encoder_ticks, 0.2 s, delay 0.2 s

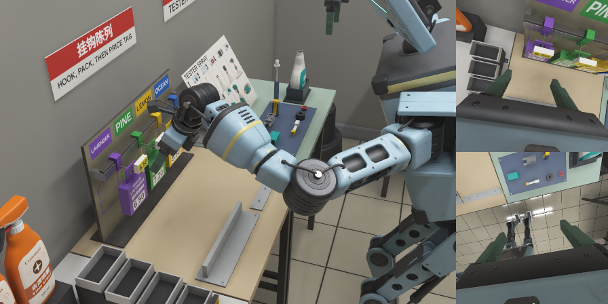R joints 3 134 56 111 -42 96 -127, 357 -243 445, 0 0 -100, 0 -100 0, 110. L joints 105 56 -56 80 70 -86 19, 642 440 302, 51 0 -86, 0 -100 0, 80. Torso joints 436. Base. Camera 128 1355 997, 29 -78 -55, -94 -34 -2
2079,3575,2686,3307,1569,3142,603,110,3238,2682,1406,2961,2840,1073,2262,80,436,0,0,2048

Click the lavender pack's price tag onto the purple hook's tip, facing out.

2078,3575,2685,3306,1568,3142,602,110,3208,2816,1455,3126,2903,1032,2298,80,436,0,0,2048
